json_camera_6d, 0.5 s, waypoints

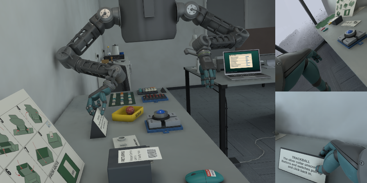R -187 100 1210, 10 94 -34, -100 9 -3, 21, tips 16 27 124, 24 61 126, 6 64 125, -10 43 55. L 335 -36 1279, 8 98 20, -7 -20 98, 88, tips 15 5 124, 24 -98 125, 6 -99 125, -10 -40 66. Base. Camera 391, -8 -97 -21
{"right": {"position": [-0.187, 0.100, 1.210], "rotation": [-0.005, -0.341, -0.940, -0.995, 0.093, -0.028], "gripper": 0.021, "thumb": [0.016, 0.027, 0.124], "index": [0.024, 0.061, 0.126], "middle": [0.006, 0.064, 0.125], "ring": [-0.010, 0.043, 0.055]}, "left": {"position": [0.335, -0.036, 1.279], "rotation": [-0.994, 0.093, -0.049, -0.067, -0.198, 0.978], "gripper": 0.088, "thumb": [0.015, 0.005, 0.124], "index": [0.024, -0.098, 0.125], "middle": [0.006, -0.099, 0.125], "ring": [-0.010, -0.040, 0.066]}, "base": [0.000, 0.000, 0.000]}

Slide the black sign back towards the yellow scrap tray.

{"right": {"position": [-0.186, 0.101, 1.210], "rotation": [-0.005, -0.339, -0.941, -0.995, 0.093, -0.029], "gripper": 0.006, "thumb": [0.017, 0.039, 0.122], "index": [0.022, 0.052, 0.123], "middle": [0.006, 0.061, 0.123], "ring": [-0.010, 0.042, 0.056]}, "left": {"position": [0.336, -0.036, 1.279], "rotation": [-0.994, 0.093, -0.049, -0.067, -0.199, 0.978], "gripper": 0.088, "thumb": [0.015, 0.005, 0.124], "index": [0.024, -0.099, 0.125], "middle": [0.006, -0.100, 0.125], "ring": [-0.010, -0.040, 0.066]}, "base": [0.000, 0.000, 0.000]}
